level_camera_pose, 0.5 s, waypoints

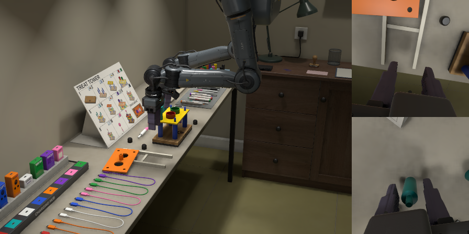R -55 879 2358, -15 99 -7, -44 0 90, 40. L -84 775 1839, 0 100 0, 33 0 95, 40. Base. Camera 926, 0 37 93, 100 0 0
R486720840485599493456500590040 L479694710500600500533500595040 B500500500

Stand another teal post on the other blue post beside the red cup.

R486719839485599493456500590018
